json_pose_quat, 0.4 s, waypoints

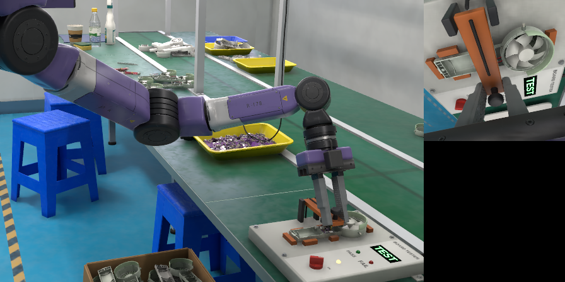R 914 -132 81, 0 -48 -87, 100 0 0, 28. Camera 237 -1113 623, 36 88 -31, 93 -36 4
{"arm": {"position": [0.914, -0.132, 0.081], "rotation": [0.177, 0.685, 0.685, -0.177], "gripper": 0.028}}

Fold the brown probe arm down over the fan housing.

{"arm": {"position": [0.914, -0.133, 0.080], "rotation": [0.178, 0.683, 0.684, -0.181], "gripper": 0.047}}
